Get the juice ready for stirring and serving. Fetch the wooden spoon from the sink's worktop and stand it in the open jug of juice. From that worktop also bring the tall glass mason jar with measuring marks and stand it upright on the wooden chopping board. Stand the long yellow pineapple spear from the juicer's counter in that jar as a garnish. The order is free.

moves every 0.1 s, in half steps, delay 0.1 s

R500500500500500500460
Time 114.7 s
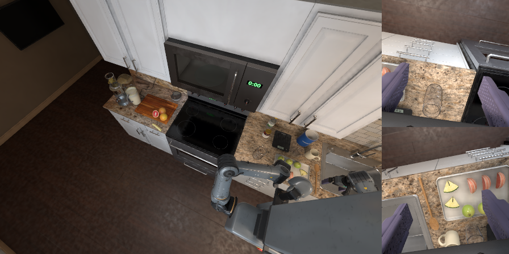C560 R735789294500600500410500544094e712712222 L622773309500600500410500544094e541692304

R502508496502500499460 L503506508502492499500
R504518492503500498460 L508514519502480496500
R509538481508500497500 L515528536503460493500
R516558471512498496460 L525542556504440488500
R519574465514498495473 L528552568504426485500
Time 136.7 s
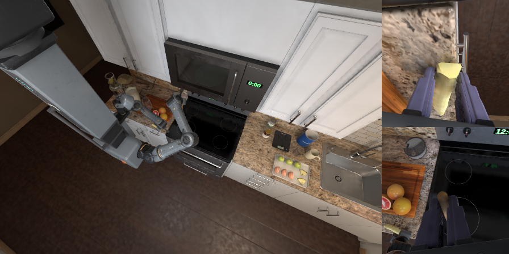C560 R474762467507579561599500488011e493726358 L401879466467590529434500425030e374766462

L495472506
L491450511499500498500
L486434512495500496508
L480428517490500490500
L476430522486500483500
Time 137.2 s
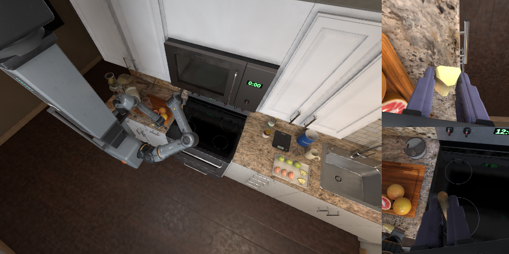C560 R474762467507579561599500488011e493726358 L399867468470592527434500425030e368758466

L475430523482500481500
L475426523484498484500
L476420524489498488500
L477416526494500495500
L480412531495500496500
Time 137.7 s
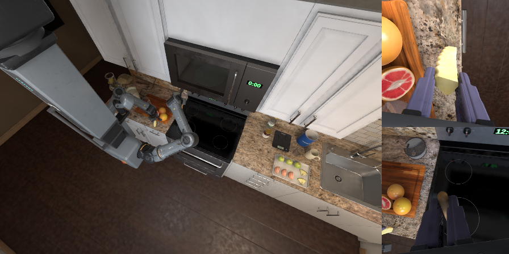C560 R474762467507579561599500488011e493726358 L392846475484598515434501425030e343742477

L484410533495500496500e444440490
L484408536495500496500e451428476
L487410536497500495500e452434473
L485408538495500493500e451450479
L483412539494500495500
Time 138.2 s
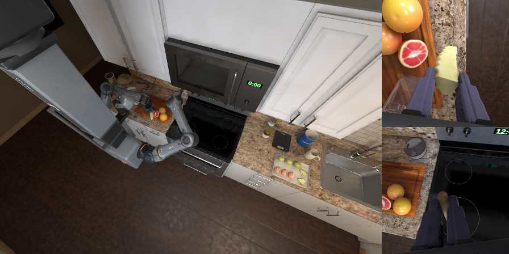C560 R474762467507579561599500488011e493726358 L387821484489599511434500425030e328725474

L480424548494500495500
L477440558497500495500
L469456571497500495500
L464472581494500495500
L462480588495500493500
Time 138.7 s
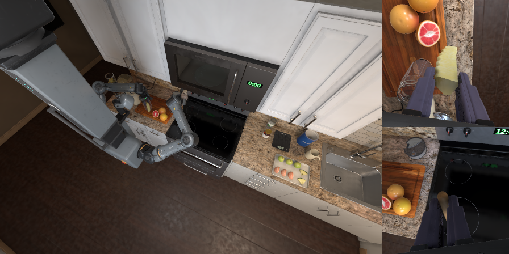C560 R474762467507579561599500488011e493726358 L380804500494600505434500425030e316718471

L462484588497500495500
L462484585497500495500
L468484579497500495500
L474488560498500497500
L483492539499500498500
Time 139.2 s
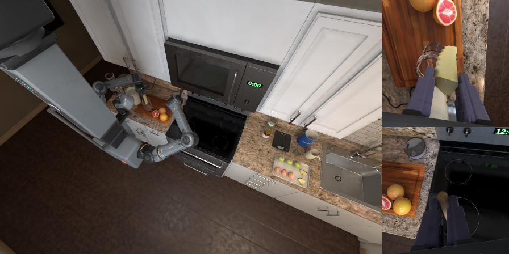C560 R474762467507579561599500488011e493726358 L370799523499600500434500425030e314720473

L491496519
hold
hold
hold
L499500508
L494502519
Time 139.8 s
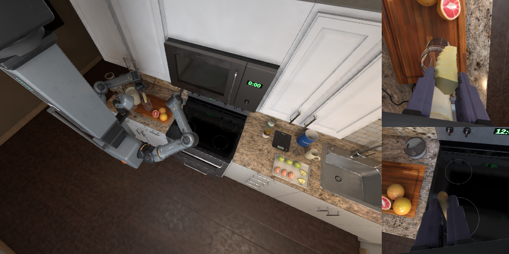C560 R474762467507579561599500488011e493726358 L369798527500600500434500425030e316721473

L487506534
L482510547
L481514550
L482524544
L488540528
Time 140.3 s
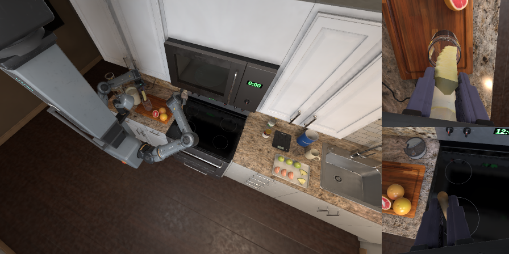C560 R474762467507579561599500488011e493726358 L365801537500600500434500425030e320725475

L493556515
L497568502
L498574494
L498578490
L496576488
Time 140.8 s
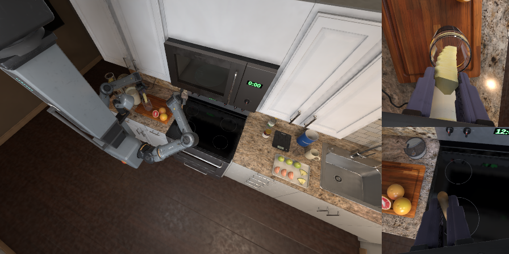C560 R474762467507579561599500488011e493726358 L363817540500600500434500425030e318733480

L498568490e478540518
L500560493
L499552496
L500546497
L500544500
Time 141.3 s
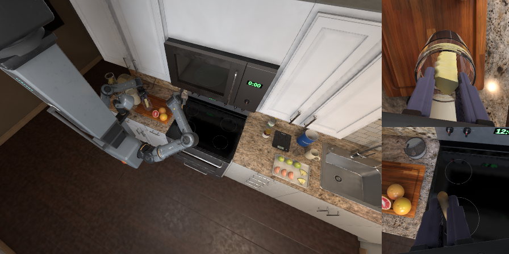C560 R474762467507579561599500488011e493726358 L363835538500600500434500425030e314742484

L500540500e494536512
L500530500
L500520500500500500510
L500510500500500500506
hold
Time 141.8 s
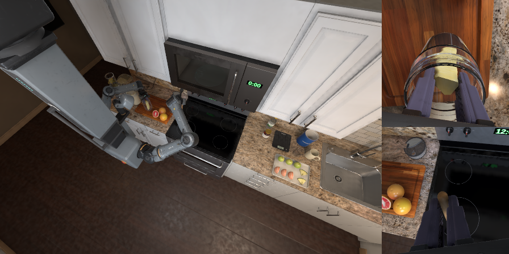C560 R474762467507579561599500488011e493726358 L363845538500600500434500425030e314749487

hold
hold
hold
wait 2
L500492500
L500480500
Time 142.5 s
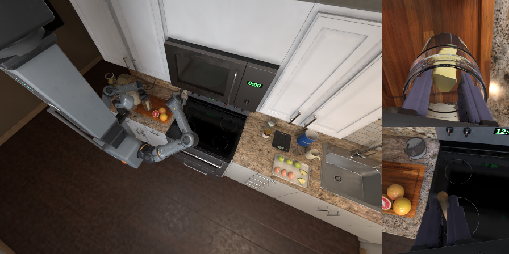C560 R474762467507579561599500488011e493726358 L363845538500600500434500425036e314749487

L500464500
L499452498
L498440497
L493438490
L482448471
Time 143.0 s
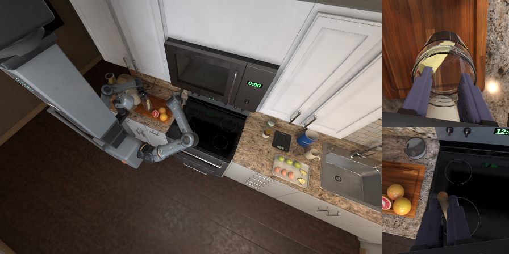C560 R474762467507579561599500488011e493726358 L362834537500600500434500425036e313743485

L469464449
L458480430
L451492417
L448496412
L448496412e414496472
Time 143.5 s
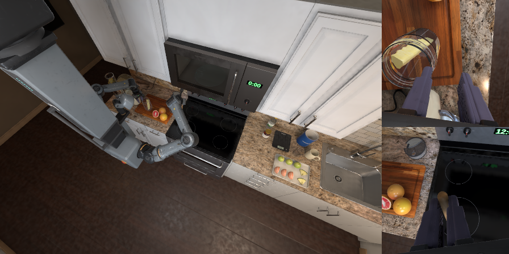C560 R474762467507579561599500488011e493726358 L353825522500600501434500425036e294737481

L448496412e419498469
L448496412
L447496415
L452498421
L465498439
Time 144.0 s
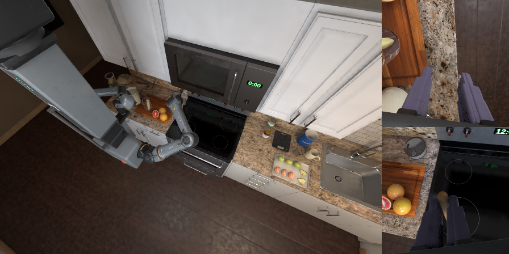C560 R474762467507579561599500488011e493726358 L338824498500600501434501425036e271738472

L477498460
L490500482
L497500495
L500500500
hold
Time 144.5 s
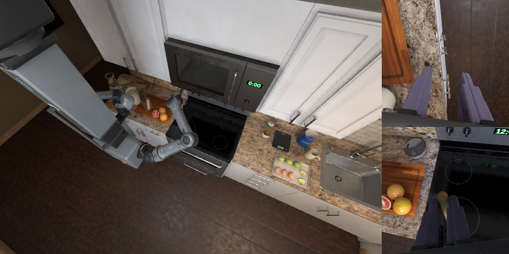C560 R474762467507579561599500488011e493726358 L333824488500600500434500425036e264741469

hold
B500504500
B500511500
B499519500
B499526500
